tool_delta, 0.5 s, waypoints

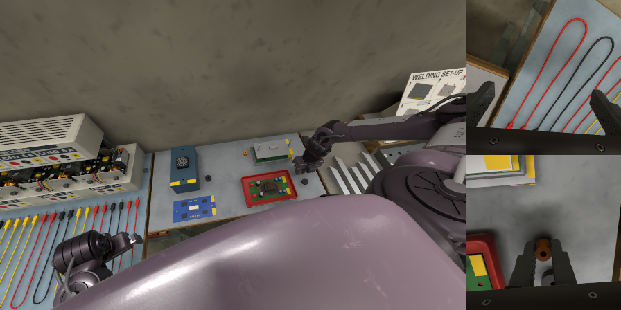R 319 725 359, 0 100 0, 99 0 17, 17. L -356 613 24, -18 98 3, -83 -13 -55, 110. Base. Camera 745, 0 85 53, 100 0 0

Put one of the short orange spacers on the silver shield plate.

R524495412500500500490 L500500500 B500500500
